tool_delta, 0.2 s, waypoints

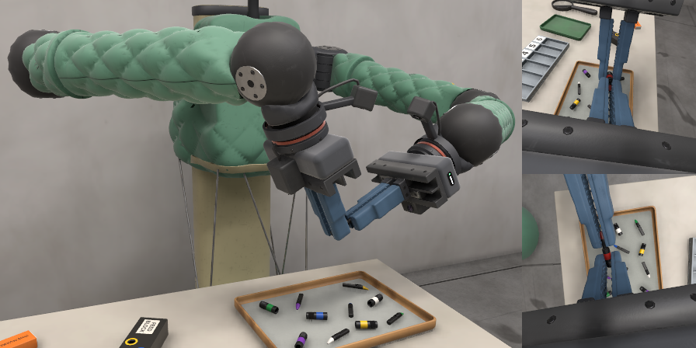R 89 199 560, 37 91 21, 49 0 -87, 8. L 120 194 577, -79 42 -45, -45 9 89, 4. Camera 311, 0 23 97, 100 0 0

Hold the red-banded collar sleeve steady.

R501500500500500500493 L500500501500500500514
